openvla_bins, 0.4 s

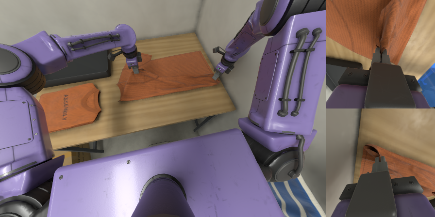R 326 -196 674, -1 36 93, -72 64 -26, 4. L -155 -220 628, -2 31 95, 16 94 -30, 8. Base. Head -12 66. Camera 1425, 0 -41 -91

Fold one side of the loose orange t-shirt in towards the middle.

132 137 116 125 114 90 1 131 150 92 121 127 123 15 128 128 128 128 128
